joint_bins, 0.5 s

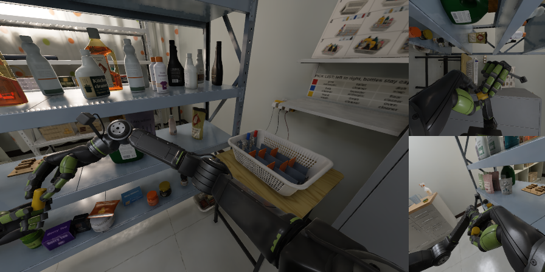R joints 78 -1 -54 59 109 -67 17, 475 191 1013, -66 54 -53, 61 79 5, 13, tips 15 32 124, 24 59 125, 7 62 126, -10 43 56, -22 41 51. L joints 34 22 10 78 117 -99 65, 468 207 985, -47 -75 47, -65 65 40, 7, tips 15 -31 125, 16 -61 125, 7 -45 63, -10 -43 56, -22 -42 51. Torso joints 290. Base. Head -29 29. Camera 103 -42 1286, 77 -42 -48, -48 -88 0

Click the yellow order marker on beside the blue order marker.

128 128 128 128 128 128 128 0 128 128 128 128 128 128 128 128 128 128 128 128 128 128 128 128 128 128 128 128 128 128 58 127 147 130 127 110 131 128 128 130 128 129 129 127 128 130 128 128 128 128 128 128
